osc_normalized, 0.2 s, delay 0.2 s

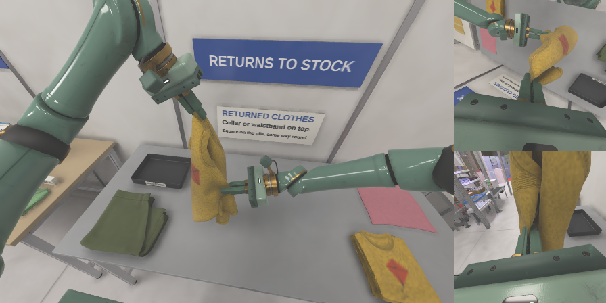R 401 74 388, -11 96 -25, 99 13 8, 4. L 446 143 611, 19 -43 -88, -2 90 -44, 3. Base. Head 10 42. Camera 98 15 820, 73 13 -67, 17 -98 0

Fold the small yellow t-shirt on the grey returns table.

[0.030, -0.082, 0.031, -0.046, -0.031, -0.017, 0.97, 0.014, -0.003, -0.009, -0.032, 0.052, 0.128, 1.00, 0.000, 0.000, 0.000, 0.000, 0.000]
